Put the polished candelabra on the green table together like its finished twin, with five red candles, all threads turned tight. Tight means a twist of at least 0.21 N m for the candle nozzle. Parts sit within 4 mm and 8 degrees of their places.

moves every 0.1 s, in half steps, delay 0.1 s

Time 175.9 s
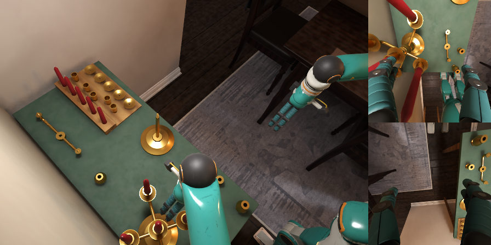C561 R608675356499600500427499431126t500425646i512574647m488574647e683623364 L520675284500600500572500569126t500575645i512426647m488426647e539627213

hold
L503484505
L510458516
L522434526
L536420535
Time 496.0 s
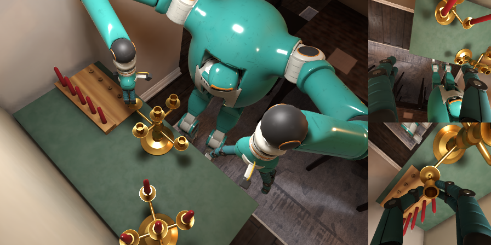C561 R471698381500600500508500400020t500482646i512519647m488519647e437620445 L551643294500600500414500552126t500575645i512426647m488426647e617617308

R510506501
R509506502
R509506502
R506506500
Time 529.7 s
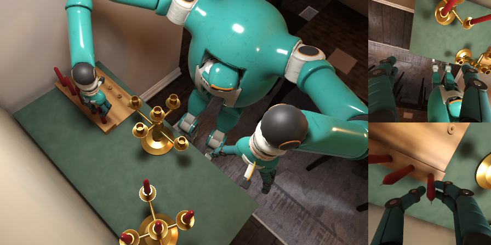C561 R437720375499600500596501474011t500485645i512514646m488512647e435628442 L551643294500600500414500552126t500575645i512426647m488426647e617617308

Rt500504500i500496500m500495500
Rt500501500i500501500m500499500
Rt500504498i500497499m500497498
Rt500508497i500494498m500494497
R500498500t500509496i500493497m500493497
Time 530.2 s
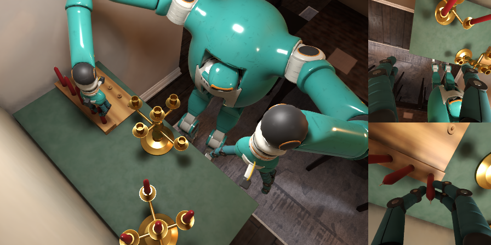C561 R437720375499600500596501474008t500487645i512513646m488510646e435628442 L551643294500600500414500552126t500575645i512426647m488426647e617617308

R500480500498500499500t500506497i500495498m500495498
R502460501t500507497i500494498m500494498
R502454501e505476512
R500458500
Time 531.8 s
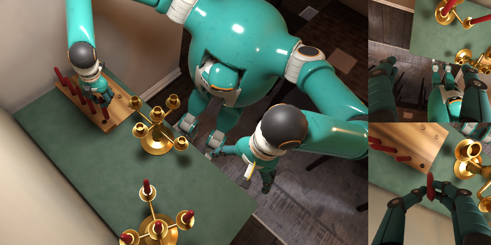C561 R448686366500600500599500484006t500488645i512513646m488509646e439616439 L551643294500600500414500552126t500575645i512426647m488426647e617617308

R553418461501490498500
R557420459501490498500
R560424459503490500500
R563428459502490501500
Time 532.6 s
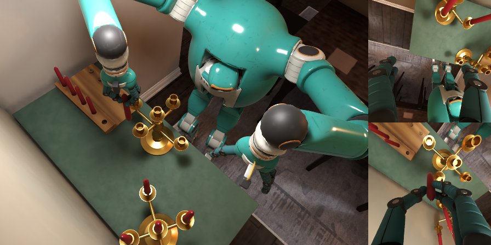C561 R475656349501600502600499501006t500488645i512513646m488509646e449604420 L551643294500600500414500552126t500575645i512426647m488426647e617617308

R543498471501488498500
R523504485501492498500
hold
R500502500
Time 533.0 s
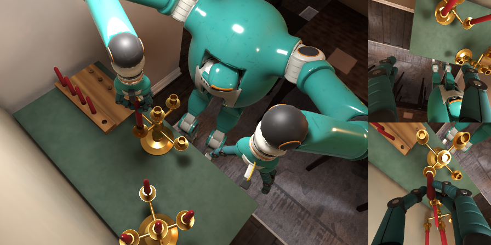C561 R483655344502600503600498508006t500488645i512513646m488509646e455602411 L551643294500600500414500552126t500575645i512426647m488426647e617617308

hold
hold
hold
R498502499497500500500
R498506499
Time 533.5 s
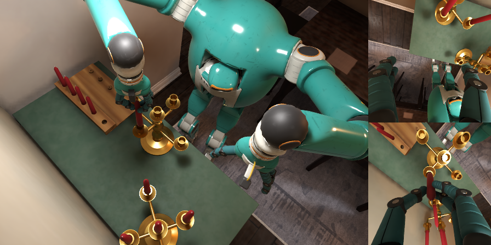C561 R483656343502600502600498508006t500488645i512513646m488509646e454602412 L551643294500600500414500552126t500575645i512426647m488426647e617617308

R500510500499500502500
R500512500
R498510499499500502500
R498510499
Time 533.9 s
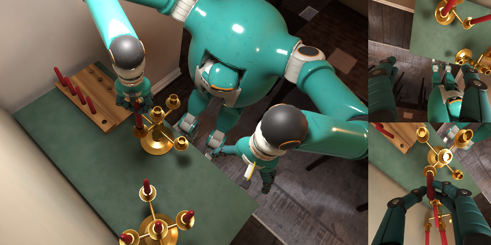C561 R482658343501600502600499508006t500488645i512513646m488509646e454603412 L551643294500600500414500552126t500575645i512426647m488426647e617617308

R500512500
R502512501
R500510500
R500510500
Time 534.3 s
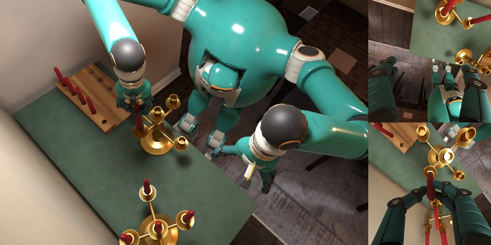C561 R482660343501600501600499508006t500488645i512513646m488509646e453604412 L551643294500600500414500552126t500575645i512426647m488426647e617617308

R500512500
R500512500
R500510500
R500510500
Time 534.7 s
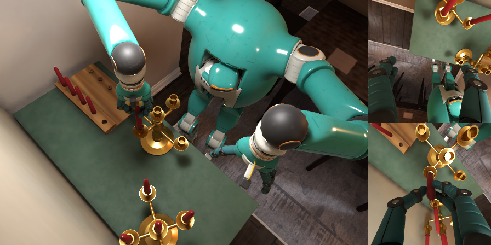C561 R482663343501600501600499508006t500488645i512513646m488509646e453604412 L551643294500600500414500552126t500575645i512426647m488426647e617617308

R500512500
R500512500
R500510500
hold
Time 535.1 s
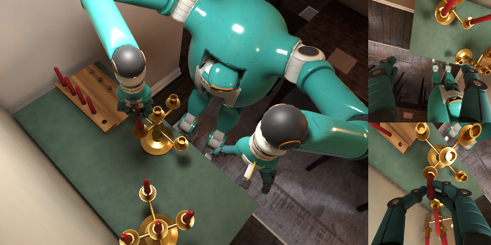C561 R482665343500600501600499508006t500488645i512513646m488509646e452605411 L551643294500600500414500552126t500575645i512426647m488426647e617617308

hold
hold
R500500500
hold
hold
hold
R500500500
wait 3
Rt500508497m500495498
Rt500503499i500497499m500498499
Rt500499500i500501500m500501500
Rt500498500i500502500m500502500
Rt500497500i500503500m500503500
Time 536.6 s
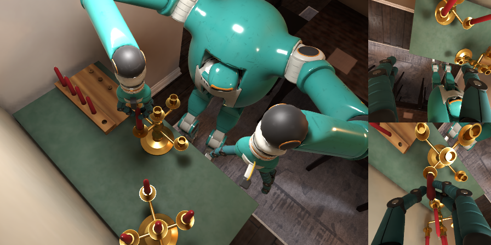C561 R482665343501600501600499508010t500486645i512514646m488511646e452605411 L551643294500600500414500552126t500575645i512426647m488426647e617617308

Rt500496500i500504500m500504500
Rt500490500i500511500m500513500
Rt500490500i500509500m500512500
hold
hold
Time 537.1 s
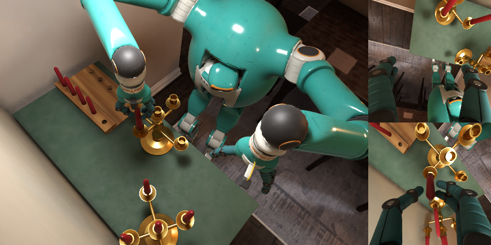C561 R482665343501600501600499508030t500476645i512524646m488522646e452605411 L551643294500600500414500552126t500575645i512426647m488426647e617617308

R500498500
R500482500
R498460499
R498442499
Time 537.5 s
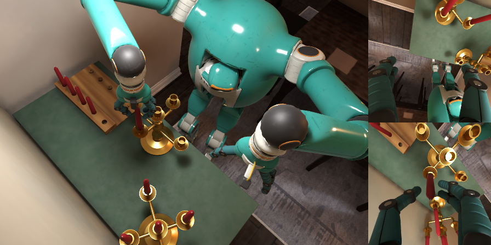C561 R482662343501600501600499508033t500474645i512525646m488524646e453604412 L551643294500600500414500552126t500575645i512426647m488426647e617617308

R496436502
R484448513500494500500
R467468527500488500500
R448498543500482500500
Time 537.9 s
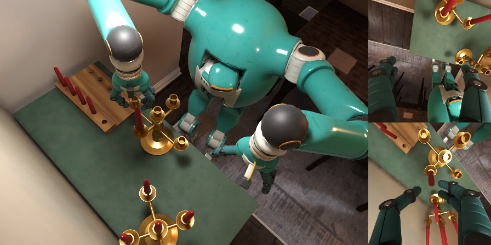C561 R480650345501600501599499511033t500474645i512525646m488524646e453601416 L551643294500600500414500552126t500575645i512426647m488426647e617617308

R434524554500474500500
R428546557500470500500
R430556556500468500500
R435564553500466500500e469534562
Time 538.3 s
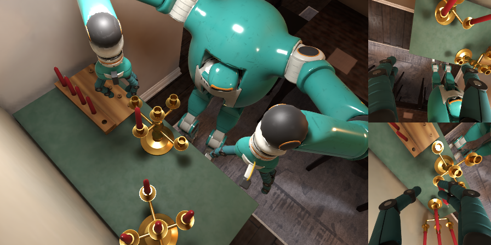C561 R466657356500600501595500531033t500474645i512525646m488524646e444608430 L551643294500600500414500552126t500575645i512426647m488426647e617617308

R438568550500464500500e476530560
R437572547500464500500
R437574547501466498500
R440574546500464500500
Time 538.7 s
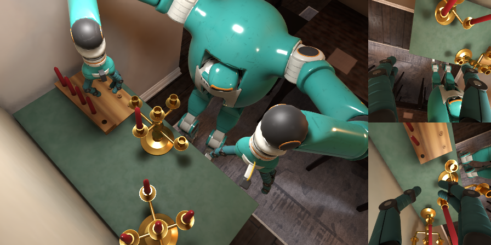C561 R451672367500600501584500555033t500474645i512525646m488524646e439615442 L551643294500600500414500552126t500575645i512426647m488426647e617617308

R441576545500464500500
R443576543500464500500
R441576542500464500500
R441576542500462500500
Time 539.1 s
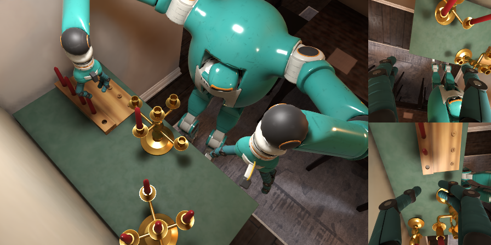C561 R438689377500600501566499575033t500474645i512525646m488524646e437622452 L551643294500600500414500552126t500575645i512426647m488426647e617617308

R441576542498464499500
R452564535498470499500
R464548527499478502500
R480528515499488502500
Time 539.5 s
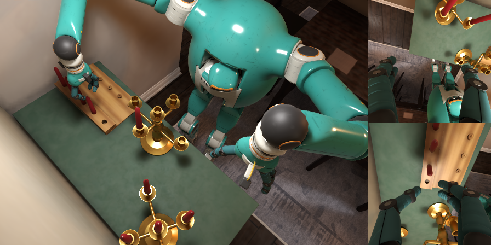C561 R427704385501600500545499589033t500474645i512525646m488524646e436626457 L551643294500600500414500552126t500575645i512426647m488426647e617617308

hold
hold
R497516497e498498490
R494536498
